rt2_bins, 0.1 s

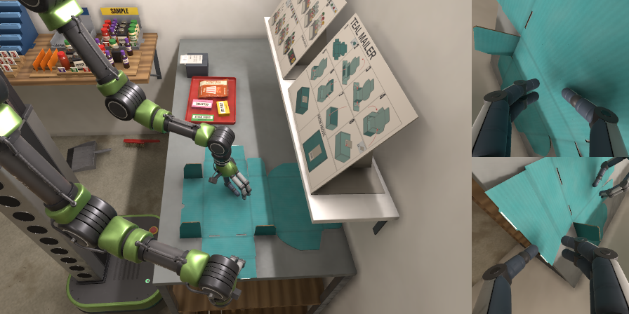R 554 -338 895, 31 58 -75, 35 67 66, 36, tips 0 -28 146, 12 25 146, -12 25 147. L 595 -38 854, 47 -46 -75, -53 54 -66, 34, tips 0 26 145, 12 -25 147, -12 -25 147. Base. Camera 517 -656 1806, 6 64 -77, 100 -6 2

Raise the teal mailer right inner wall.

0 128 128 128 128 128 128 189 128 129 127 128 128 128 128 128 128 128 128 128 128 128 128 157 128 128 128 128 128 128 128 128 128 128 128 128
